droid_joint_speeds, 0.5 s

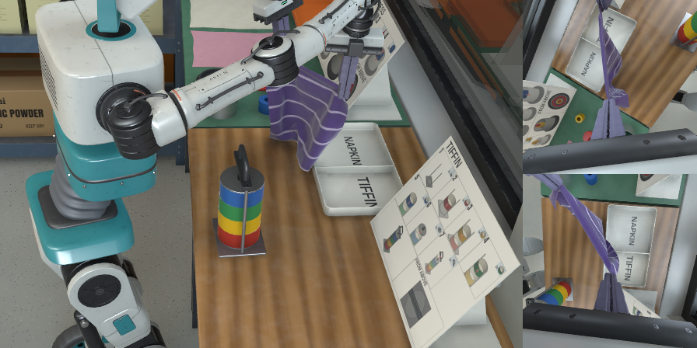R joints 105 -3 -95 26 104 -101 -39, 607 -68 285, -2 2 -100, 93 -36 -3, 2. L joints 104 31 -86 85 94 -93 -15, 548 142 288, 19 -6 -98, -92 -35 -16, 2. Torso joints 383. Base. Camera -259 -1398 1222, 36 71 -61, 91 -40 7

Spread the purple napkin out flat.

[0.08, 0.18, 0.04, 0.34, 0.01, -0.02, 0.10, 1.00, 0.03, -0.10, 0.00, -0.45, -0.06, 0.06, -1.03, 1.00, 0.000, 0.000, 0.000, 0.000]
